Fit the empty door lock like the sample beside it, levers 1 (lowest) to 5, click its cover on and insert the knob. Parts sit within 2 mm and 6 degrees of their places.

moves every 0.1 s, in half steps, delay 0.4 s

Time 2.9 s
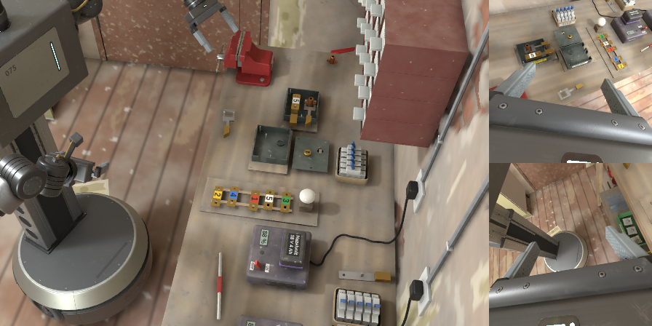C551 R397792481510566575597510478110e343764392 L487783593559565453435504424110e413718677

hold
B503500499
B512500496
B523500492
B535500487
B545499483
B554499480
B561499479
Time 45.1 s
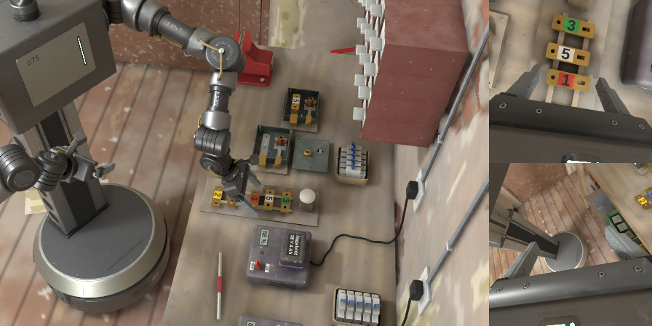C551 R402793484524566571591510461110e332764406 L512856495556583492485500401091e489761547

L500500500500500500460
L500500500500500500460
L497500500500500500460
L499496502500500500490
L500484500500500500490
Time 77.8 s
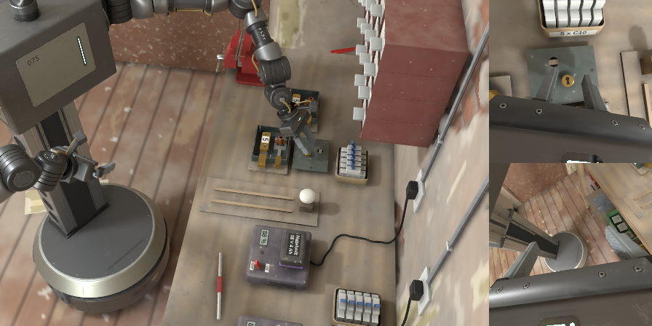C551 R402793484524566571591510461110e332764406 L556848540551582474455500411040e502754606

L499522502
hold
L500502500
hold
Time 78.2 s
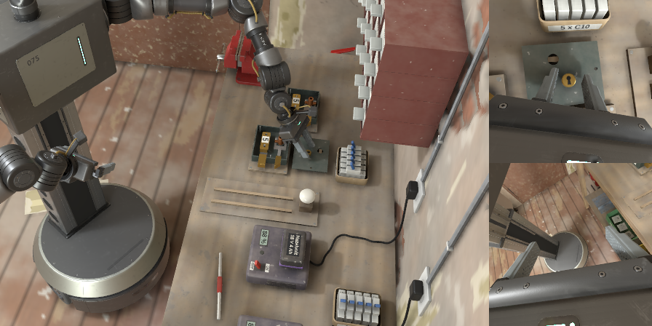C551 R402793484524566571591510461110e332764406 L556854540551582474455500411040e502757604

L500500500500500500460
hold
L500500500
hold
hold
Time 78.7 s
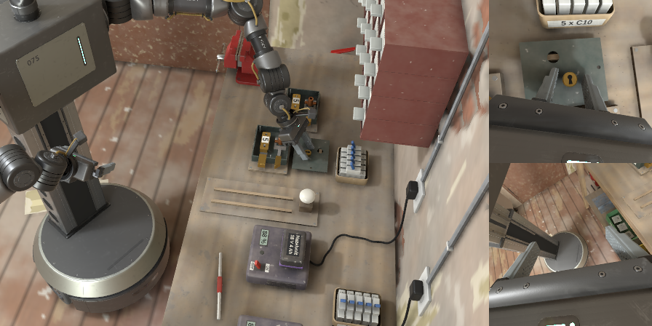C551 R402793484524566571591510461110e332764406 L556855540551582474455500411040e502758604

hold
L500490500
L500474500
L489454501
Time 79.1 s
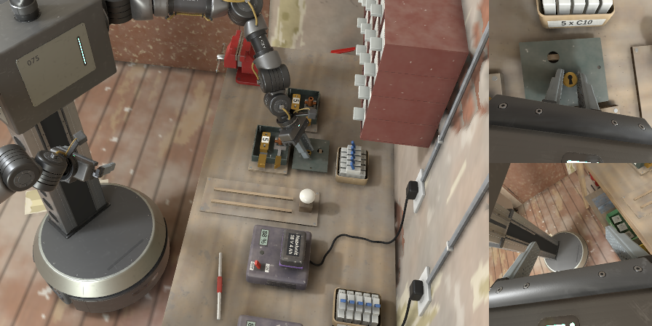C551 R402793484524566571591510461110e332764406 L556856540551582474455500411023e502758604

L465440507
L436446516501500498500e496460541
L407470523
L391492526e491500548
L389500526e489514546
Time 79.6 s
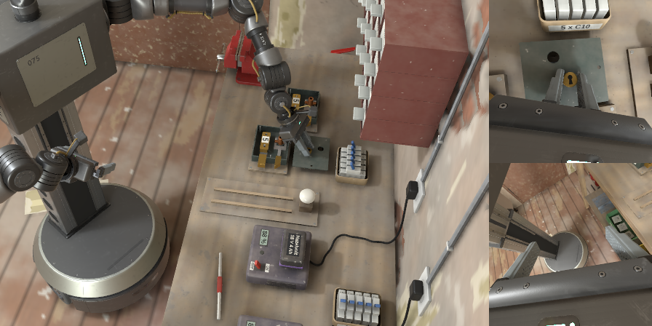C551 R402793483523566571591510461110e332764406 L555850541551582474455500411023e502754608

L404502523
L430504517
L459506507
hold
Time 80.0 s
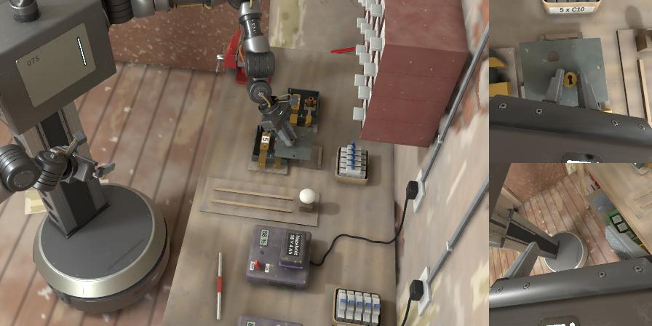C551 R402793484524566571591510461110e332764406 L536844545552582475455501411023e500752617

L497500500
L499500502
hold
hold
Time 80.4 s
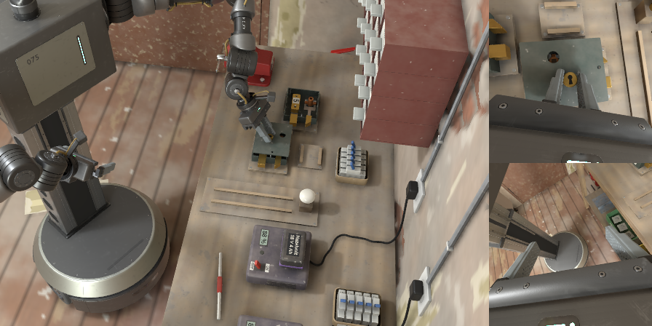C551 R402793484524566571591510461110e332764406 L524845548551582475455501411023e500753619

hold
L500506500
L500514500
L499518502498500499500
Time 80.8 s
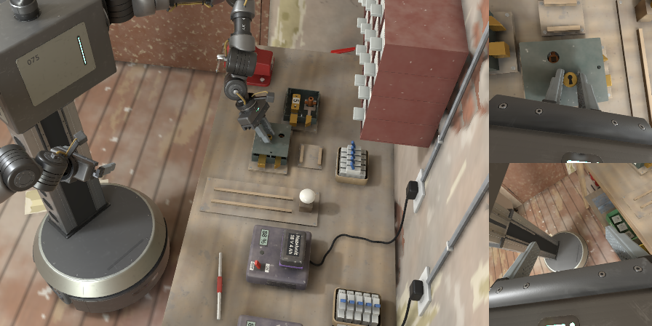C551 R402793484524566571591510461110e332764406 L524846548551582475455501411023e500753619

L499516502
L499508502
hold
hold
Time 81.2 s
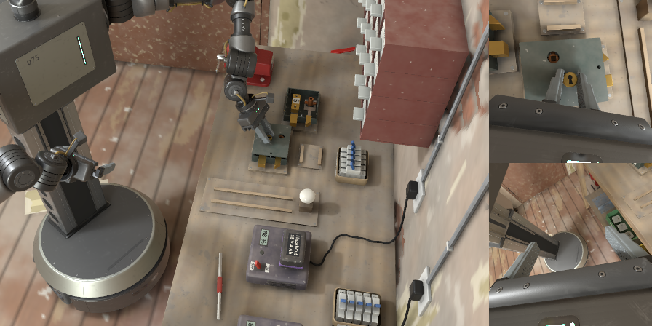C551 R402793484524566571591510461110e332764406 L524848548551582475455501411023e500755619

hold
L500508500
L500512500
L500518500
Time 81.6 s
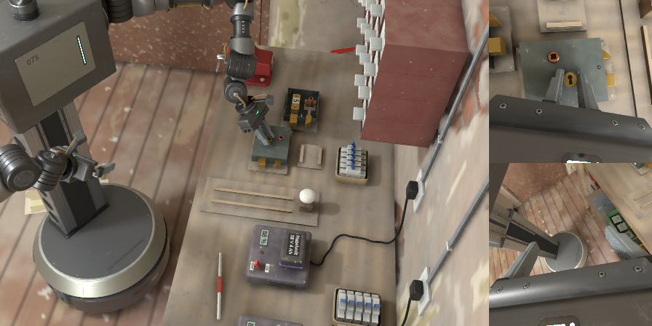C551 R402793484524566571591510461110e332764406 L524849548552582474455500411023e500756619

L500526500
L499530502
L499532502
hold
hold
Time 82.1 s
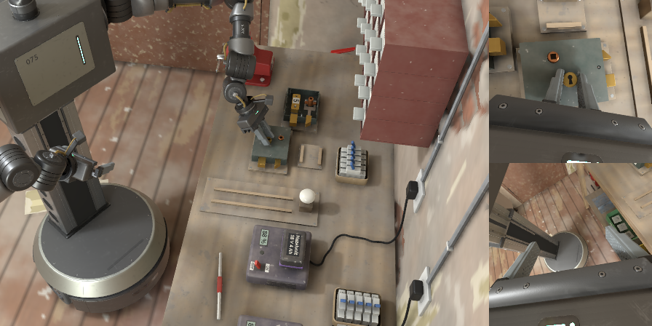C551 R401792484524566571591510461110e332764406 L524849548553581474455500411023e500756619

L499522502
L499512502
L499504502
L500500500
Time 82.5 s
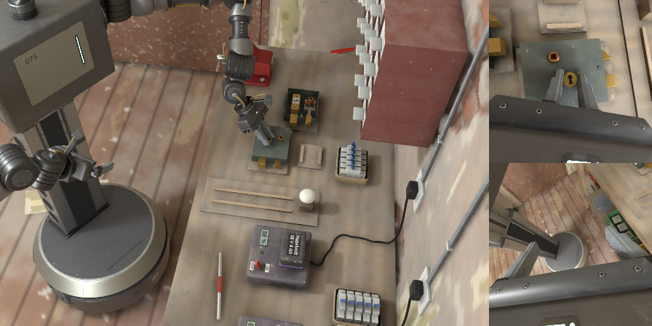C551 R401792484524566571591510461110e332764406 L524849548554580473455500411023e499757620

L498496499
L498494499
hold
hold
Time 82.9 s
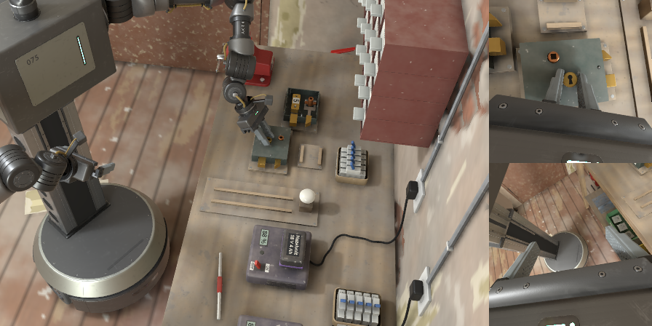C551 R402793483524566571591510461110e332764406 L524849548552581474455500411023e500756620

hold
L500496500500500500510
hold
hold
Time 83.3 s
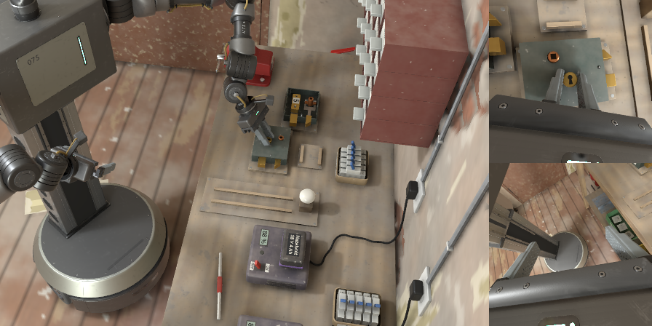C551 R402792484523566571591510461110e332764406 L524849548551582474455500411023e500756619

hold
L499498502
L499486502
L500470497
L507448482e506468487
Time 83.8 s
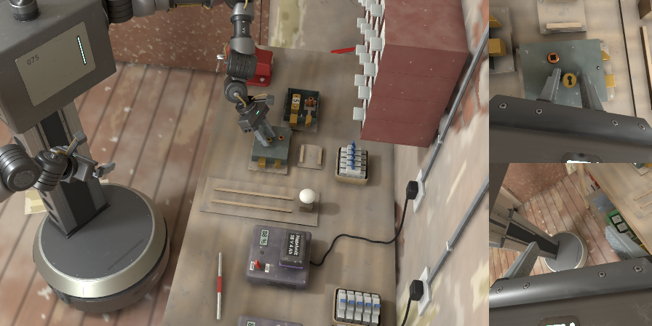C551 R402792484524566571591510461110e332764406 L524849548551582474455500411033e500756620

L518438460e514460465
L533454434e515470436
L544480411500500500535e517486415
L549498402
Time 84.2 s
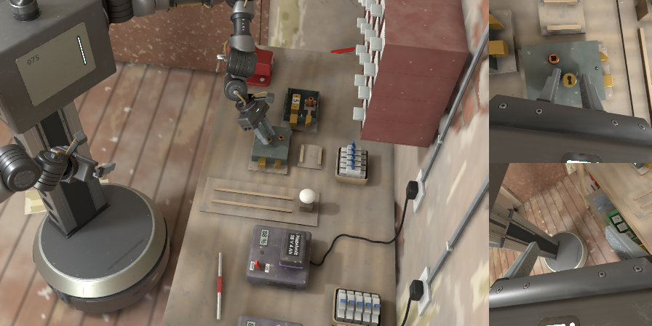C551 R402793484524566571591510461110e332764406 L524845548551582474455500411033e500753619

L549500400
L547500401
L549498400
L549498400500500497500
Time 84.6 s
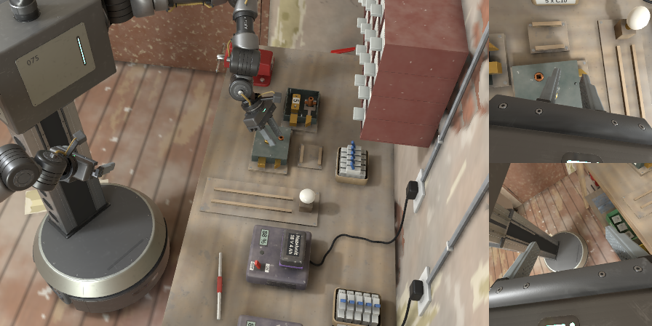C551 R402792484524566571591510461110e332764406 L531837534551582474455500411040e503749604

L547500401e486508396
L548500404
L545498410498502499500
L534500432
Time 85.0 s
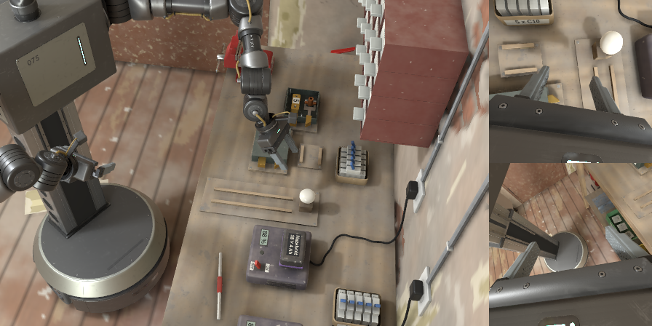C551 R402792484524566571591510461110e332764406 L541837513551582474455500411068e502751584

L522498456
L511498481
hold
L500500500
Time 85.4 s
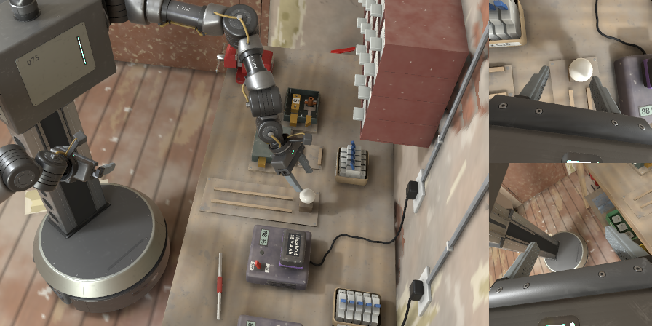C551 R402793483524566571591510461110e332764406 L550837494552581473454500411068e498753565

hold
hold
L500516500
L502532501
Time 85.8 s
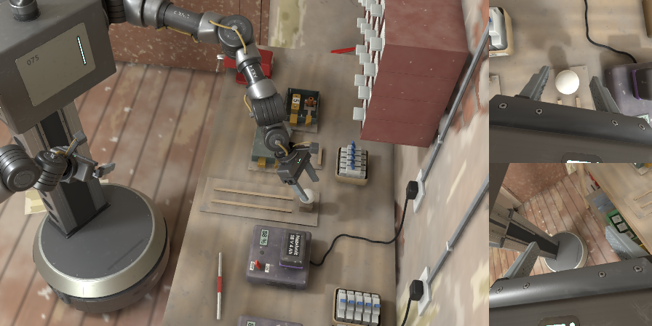C551 R402793484524566571591510461110e332764406 L552837490552581473454500411068e497754562

L502542501
L502540501
L499538502
L500530500
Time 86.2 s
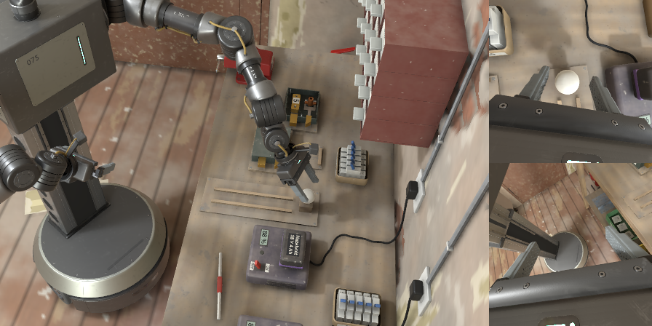C551 R402793484524566571591510461110e332764406 L552840490552581473454500411068e496756561

L500520500
L500506500
hold
L499498502501500498460
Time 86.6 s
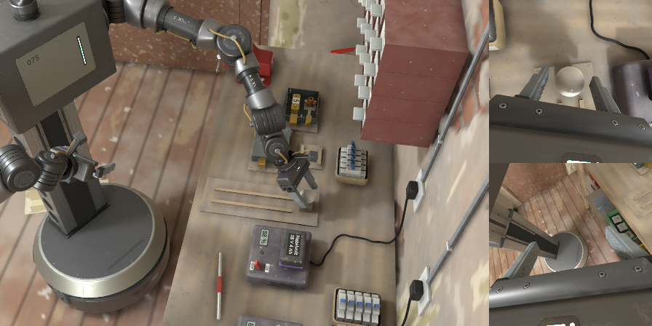C551 R402793484524566571591510461110e332764406 L552848490552581473454500411068e495762559

L500498500501500498460
L498500499500500500460
L500500500500500500460
L500500500500500500490
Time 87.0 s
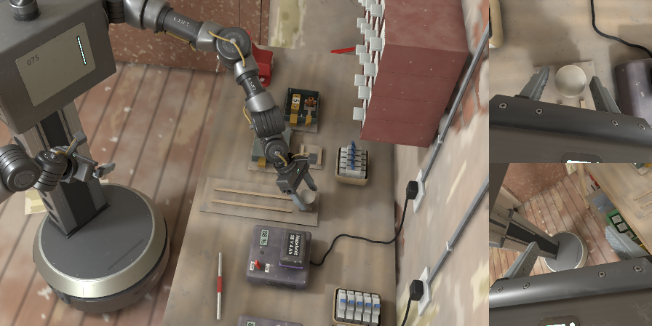C551 R402793484524566571591510461110e332764406 L552848490552581473454500411068e495762559

L500500500500500500490
L500498500500500500490
L500484500
L499464502
L498436509
L492424522
